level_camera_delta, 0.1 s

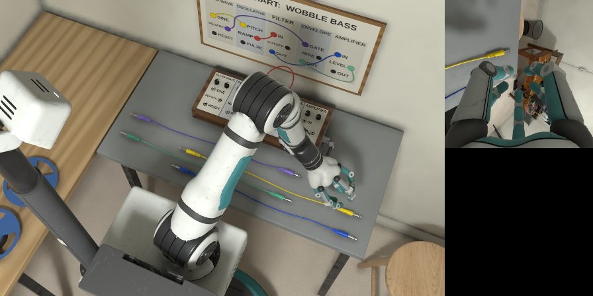R 313 1419 605, 60 70 -38, 5 -50 -86, 42, tips 0 -29 147, 28 -9 147, 17 24 146, -17 23 146, -28 -9 147. Base. Camera 2347, -3 88 48, 100 3 0

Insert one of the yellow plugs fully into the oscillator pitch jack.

R517514488490493503499t500499500i500500500m500500500r500500500l500500500 B500500500
